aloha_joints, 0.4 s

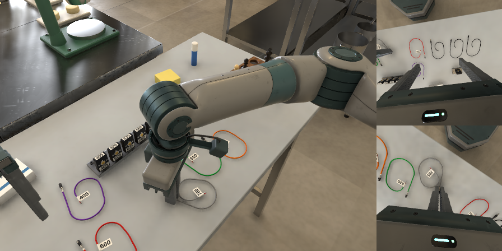R joints 86 17 -83 88 86 -96 49, 639 -27 13, 1 0 -100, -36 93 -1, 5. L joints 93 32 -66 76 87 -116 44, 694 252 183, 0 0 -100, 0 100 0, 128. Torso joints 610. Camera 418 180 558, 45 -52 -73, -74 -67 2
[1.631, 0.557, -1.156, 1.332, 1.511, -2.016, 0.772, 1.00, 1.508, 0.294, -1.450, 1.531, 1.493, -1.670, 0.859, 0.04, 0.610]

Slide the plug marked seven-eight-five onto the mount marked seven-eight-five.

[1.626, 0.560, -1.154, 1.339, 1.508, -2.013, 0.774, 1.00, 1.570, 0.293, -1.408, 1.520, 1.559, -1.726, 0.864, 0.00, 0.614]
